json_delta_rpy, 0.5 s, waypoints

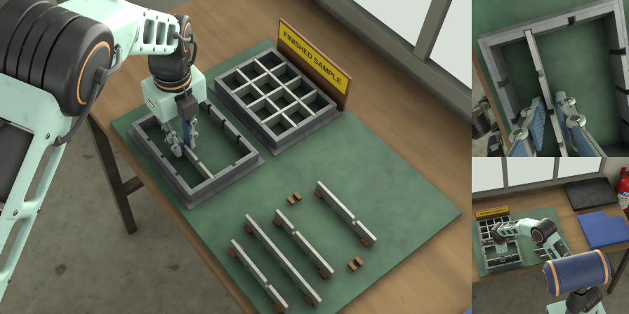R 522 302 43, 1 0 -100, 100 -2 1, 18. Base. Camera 214 -262 905, 35 45 -82, 79 -62 0

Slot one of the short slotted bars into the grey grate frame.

{"arm": {"position": {"x": -0.2, "y": -0.1, "z": 12.4}, "rotation": {"roll": 0.7, "pitch": 0.0, "yaw": 0.0}, "grip": 0.22}, "base": {"forward": 0.3, "left": 0.0, "turn_left": 0.0}}
